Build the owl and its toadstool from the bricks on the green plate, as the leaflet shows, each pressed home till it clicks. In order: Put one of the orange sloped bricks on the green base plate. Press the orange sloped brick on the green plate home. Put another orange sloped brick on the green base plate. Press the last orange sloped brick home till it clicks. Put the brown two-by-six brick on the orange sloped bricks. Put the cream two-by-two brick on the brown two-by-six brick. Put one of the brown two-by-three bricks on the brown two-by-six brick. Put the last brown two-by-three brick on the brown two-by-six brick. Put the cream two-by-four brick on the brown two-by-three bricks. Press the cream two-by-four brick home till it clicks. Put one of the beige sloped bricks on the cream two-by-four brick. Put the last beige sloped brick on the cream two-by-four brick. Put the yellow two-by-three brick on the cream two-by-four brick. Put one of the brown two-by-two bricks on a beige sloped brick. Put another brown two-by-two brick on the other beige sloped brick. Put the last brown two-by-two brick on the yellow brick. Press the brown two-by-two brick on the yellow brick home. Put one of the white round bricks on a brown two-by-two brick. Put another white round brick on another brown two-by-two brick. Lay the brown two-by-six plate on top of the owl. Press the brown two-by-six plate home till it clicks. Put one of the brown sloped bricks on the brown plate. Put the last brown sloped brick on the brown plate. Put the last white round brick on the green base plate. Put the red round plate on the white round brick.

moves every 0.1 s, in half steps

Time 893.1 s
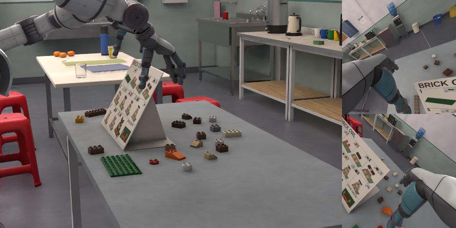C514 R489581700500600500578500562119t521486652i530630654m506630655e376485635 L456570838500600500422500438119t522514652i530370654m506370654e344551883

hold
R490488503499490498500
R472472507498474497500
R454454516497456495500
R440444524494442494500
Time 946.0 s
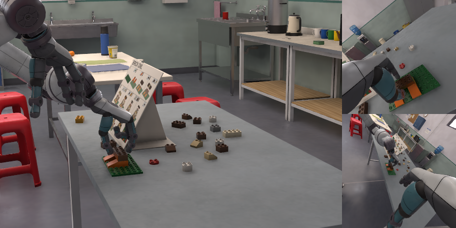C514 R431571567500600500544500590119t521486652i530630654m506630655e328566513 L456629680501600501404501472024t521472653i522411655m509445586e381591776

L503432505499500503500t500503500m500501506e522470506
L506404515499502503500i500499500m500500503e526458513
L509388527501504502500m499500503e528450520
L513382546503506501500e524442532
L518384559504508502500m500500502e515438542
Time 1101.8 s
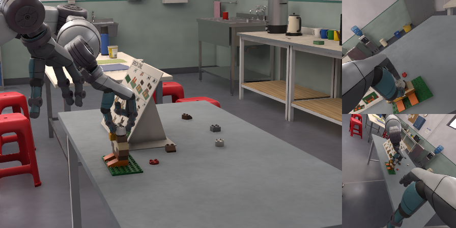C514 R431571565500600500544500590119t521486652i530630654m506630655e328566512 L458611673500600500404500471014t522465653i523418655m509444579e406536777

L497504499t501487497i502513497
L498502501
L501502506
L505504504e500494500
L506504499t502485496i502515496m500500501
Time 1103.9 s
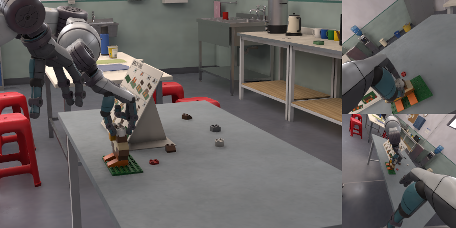C514 R431571565500600500544500590119t521486652i530630654m506630655e328566512 L458613674500600500404500471015t521465653i523416655m509444579e406537777

L500496500t500502500i500498500
Lt500506500i499495500m500501504
Lt500507500i499495500m500500507
L500500500t500504500i499498500m500500507
L500494500m500500508
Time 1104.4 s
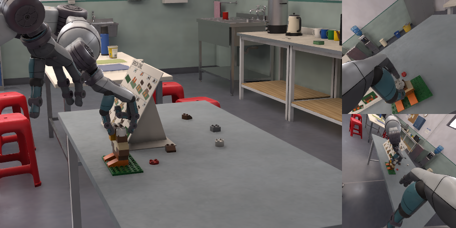C514 R431571565500600500544500590119t521486652i530630654m506630655e328566512 L458612674500600500404500471024t521472653i522411654m509445585e406537777

L500482500i500501500m500501506
L500466500t500500501m500500503
L500454500m500500502
L500450500m500500502e504466502
L500454500
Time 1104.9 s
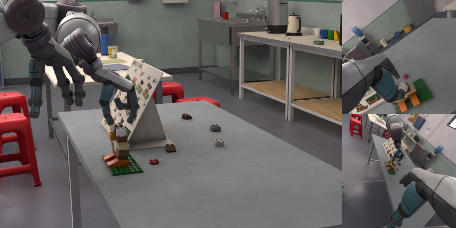C514 R431571565500600500544500590119t521486652i530630654m506630655e328566512 L458603674500600500404500471023t521472653i522411655m509446591e407532778

L500472500
Lm500500501
hold
hold
hold
Lt500505501i499494502
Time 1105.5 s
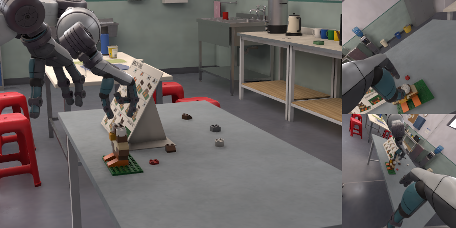C514 R431571565500600500544500590119t521486652i530630654m506630655e328566512 L458600674500600500404500471023t521472654i522411655m509446593e407530778

Lt500517502i499481502
Lt501528501i500473500
Lt501534497i501469496
Lt500525496
Lt500514497i500489497
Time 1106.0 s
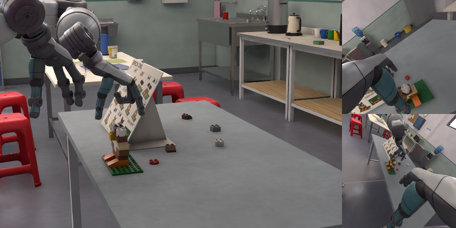C514 R431571565500600500544500590119t521486652i530630654m506630655e328566512 L458600674500600500404500471081t521511652i522373653m509446593e407530778

Li500496499
hold
hold
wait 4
L524488516501508502500t500492501i500510502
L548476534501518502500t500489501i500514502
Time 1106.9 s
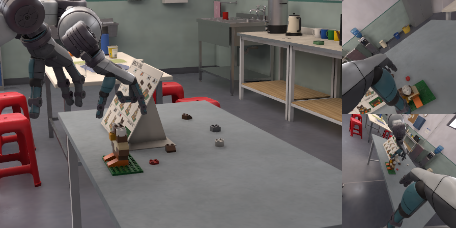C514 R431571565500600500544500590119t521486652i530630654m506630655e328566512 L460599674499600500404500473082t522512652i522373653m509446593e407529779

L573466552503526501500t500487501i500514501e477464548
L586464563503532501500t500489500i500511500e472462551
L597462571502534499500t500489500i500510500e469466550
L601466573500536500500t499489500i499510497e470474548
L601474577502538499500t500491498i500510491e475484540
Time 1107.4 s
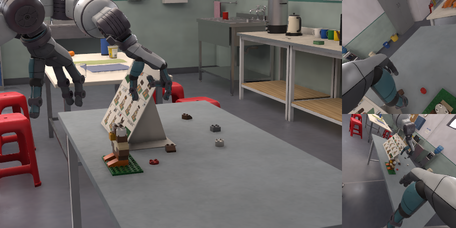C514 R431571565500600500544500590119t521486652i530630654m506630655e328566512 L485589693499600503400499505049t521491653i522397652m509446593e400520791

L602478579502538499500t501490491i502510486e479490531
L601480582501536497500t503489484i503509485e484494521
L601484585499536498500t502491483i501504492e489498513
L597490589499534498500t501496490i501503496e497508506
L594492593501534497500t500498498i500501500e503516498
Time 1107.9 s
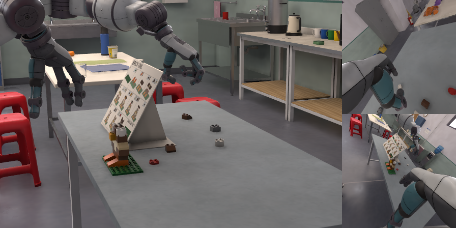C514 R431571565500600500544500590119t521486652i530630654m506630655e328566512 L508585713500600505406499534030t524477635i524408636m509446593e397519795

L589496596501532497500t500495500i501505499m500500498e507524491
L583496602499528498500t500498499i500500499m499500500e510530482
L572500611497524499500t500496498i501504498m500500499e511532480
L559502616497520499500t500501499i500498500m500500501e513528479
L538508624497514502500e506526487
